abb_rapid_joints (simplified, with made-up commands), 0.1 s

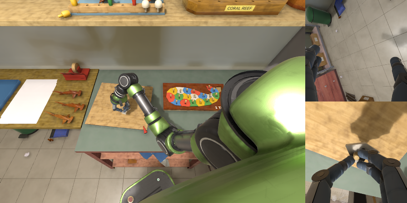R joints -5 15 99 40 -101 116, 550 -108 101, -1 1 -100, -14 -99 -1, 3, tips 0 -11 146, 12 12 147, -12 7 146. L joints 85 -12 113 0 -108 -64, 188 526 2, 59 14 -80, -72 -36 -60, 126, tips 0 75 145, 12 -74 147, -12 -74 147. Torso joints 625. Base. Head -32 56. Camera 93 -37 819, 47 -30 -83, -53 -85 0
T_ROB_R: MoveAbsJ [-5.0,15.3,99.4,40.3,-101.1,116.1], v10, fine, tool0;
T_ROB_R: g_MoveTo 3.3;
T_ROB_R: Set_thumb [0.0,-10.8,145.6];
T_ROB_R: Set_index [11.5,11.8,147.2];
T_ROB_R: Set_middle [-11.5,7.4,145.5];
T_ROB_L: MoveAbsJ [85.1,-12.1,113.3,0.1,-108.4,-63.7], v10, fine, tool0;
T_ROB_L: g_MoveTo 126.1;
T_ROB_L: Set_thumb [0.0,75.2,145.4];
T_ROB_L: Set_index [11.5,-74.1,146.5];
T_ROB_L: Set_middle [-11.5,-74.1,146.5];
Set_torso [625.1];
Set_base [0.0,0.0,0.0];
Set_head [-31.9,56.0];

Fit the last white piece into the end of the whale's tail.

T_ROB_R: MoveAbsJ [5.4,10.1,106.7,38.3,-99.7,121.6], v500, fine, tool0;
T_ROB_R: g_MoveTo 0.0;
T_ROB_R: Set_thumb [0.0,-8.2,144.4];
T_ROB_R: Set_index [11.5,7.9,146.1];
T_ROB_R: Set_middle [-11.5,7.6,146.0];
T_ROB_L: MoveAbsJ [85.0,-12.2,113.3,0.1,-108.4,-63.6], v10, fine, tool0;
Set_base [0.1,0.1,0.0];
